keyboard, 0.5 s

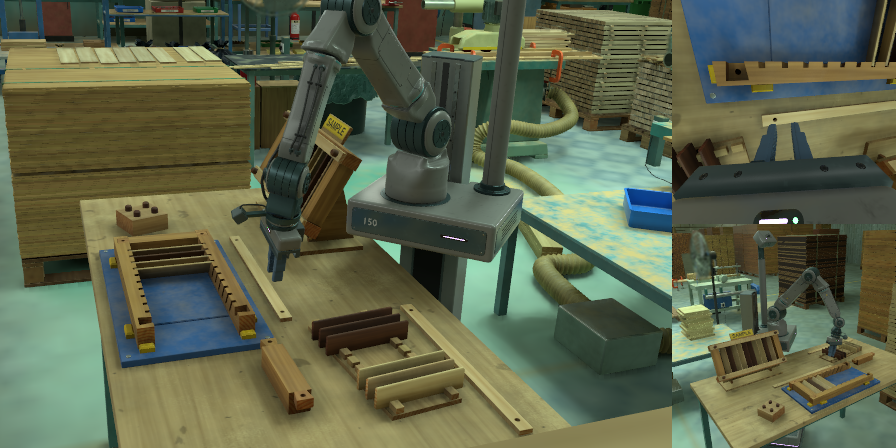R -96 647 1440, -11 96 24, -39 -26 88, 20. Base. Camera 754, 1 35 94, 100 -4 0

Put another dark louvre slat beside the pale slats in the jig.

> d109 r3 s46 k9 q2 l5
